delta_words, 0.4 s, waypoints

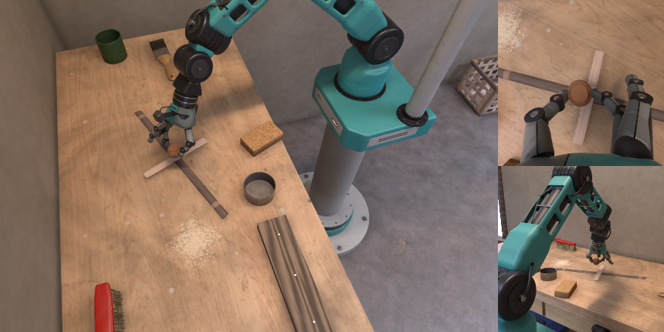R -196 742 581, -29 86 -42, -83 0 56, 27, tips 0 -23 122, 19 65 122, 0 19 123, -19 74 118. Camera 811, 0 82 58, 100 0 0

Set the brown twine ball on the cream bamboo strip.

R left 9 down 29 away 22 ccw 1 close 15t500506498i500500500m500491497r500502499
